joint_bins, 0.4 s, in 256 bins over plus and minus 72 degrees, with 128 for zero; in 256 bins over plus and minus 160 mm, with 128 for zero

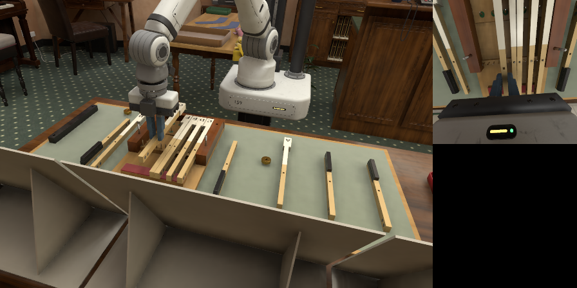R joints 18 36 93 0 52 -19, 605 -178 101, -1 0 -100, -1 100 0, 11. Torso joints 513. Base. Camera 1230 125 529, -81 -19 -55, -25 97 4

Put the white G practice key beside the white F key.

128 130 128 128 126 128 1 128 128 128 128
